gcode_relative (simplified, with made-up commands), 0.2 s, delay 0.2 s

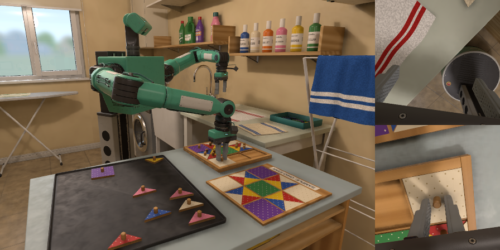R 660 -184 36, -1 -1 -100, -52 -86 1, 21. L 406 412 221, 0 0 -100, 0 -100 0, 110. Base. Camera 1021 -1093 439, -48 84 -26, 87 50 -1

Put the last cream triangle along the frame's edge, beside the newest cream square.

T1 G91 G1 X0.4 Y-2.2 Z15.5
